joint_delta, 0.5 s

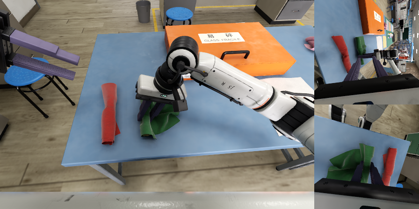R joints 57 18 -63 105 -111 91 -109, 392 41 27, -3 36 -93, -8 93 37, 25. L joints 82 79 -75 106 -40 68 25, 426 212 215, 8 -83 -55, 5 -55 83, 45. Torso joints 300. Base. Head 0 55. Camera 142 0 458, 57 0 -82, 0 -100 0

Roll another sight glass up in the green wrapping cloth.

R554418437435474574546492 L508493503488492519506500 B500500500
